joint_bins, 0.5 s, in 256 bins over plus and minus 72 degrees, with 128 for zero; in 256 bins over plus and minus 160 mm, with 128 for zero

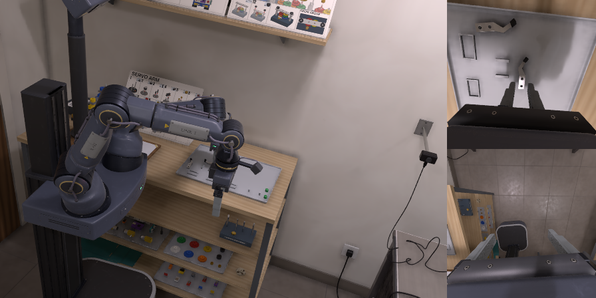R joints -16 30 -7 72 -16 82 13, 528 -189 359, 0 0 -100, 0 -100 0, 110. L joints 0 73 -78 95 73 57 83, 378 499 39, -1 0 -100, 11 99 0, 25. Torso joints 584. Base. Camera 665 -1159 1136, -13 84 -52, 97 23 13

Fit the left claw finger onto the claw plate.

128 128 128 128 128 128 128 255 131 130 132 127 131 125 125 59 128 128 128 128
